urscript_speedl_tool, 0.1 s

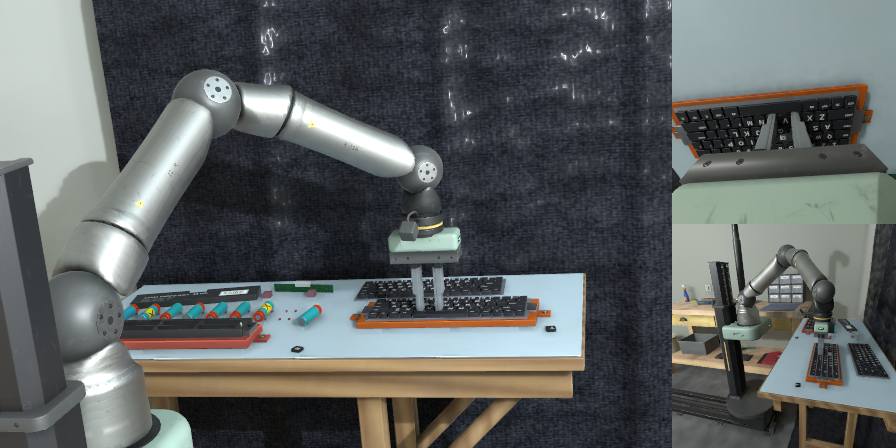R 102 517 1586, 0 100 0, -97 0 25, 20. Camera 548, -2 23 97, 99 10 0

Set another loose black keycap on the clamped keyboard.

speedl(in_tool([0.001, -0.001, -0.022, 0.00, 0.00, 0.00]), a=5)
rq_move(188)
